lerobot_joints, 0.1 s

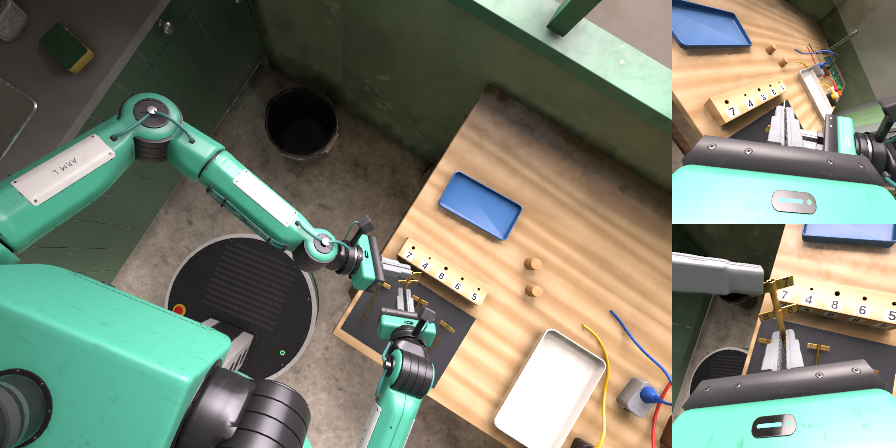R joints -53 27 33 137 -128 56 -15, 297 -431 88, 59 14 -79, 21 -98 -1, 7. L joints 63 -13 -106 89 6 -30 -74, 346 -403 147, 15 -90 -40, -70 -38 60, 1. Torso joints 722. Camera 324 -252 1017, 7 2 -100, 37 -93 0
{"right_j1.pos": -52.7, "right_j2.pos": 27.4, "right_j3.pos": 33.3, "right_j4.pos": 136.6, "right_j5.pos": -128.5, "right_j6.pos": 55.7, "right_j7.pos": -15.1, "right_grip.pos": 6, "left_j1.pos": 62.6, "left_j2.pos": -13.3, "left_j3.pos": -106.1, "left_j4.pos": 88.6, "left_j5.pos": 6.0, "left_j6.pos": -29.7, "left_j7.pos": -74.2, "left_grip.pos": 1, "t1.pos": 722.3}

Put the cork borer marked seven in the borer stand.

{"right_j1.pos": -52.7, "right_j2.pos": 27.4, "right_j3.pos": 33.3, "right_j4.pos": 136.5, "right_j5.pos": -128.4, "right_j6.pos": 55.7, "right_j7.pos": -15.1, "right_grip.pos": 0, "left_j1.pos": 66.8, "left_j2.pos": -12.6, "left_j3.pos": -105.3, "left_j4.pos": 89.7, "left_j5.pos": 9.6, "left_j6.pos": -28.9, "left_j7.pos": -74.0, "left_grip.pos": 0, "t1.pos": 722.3}
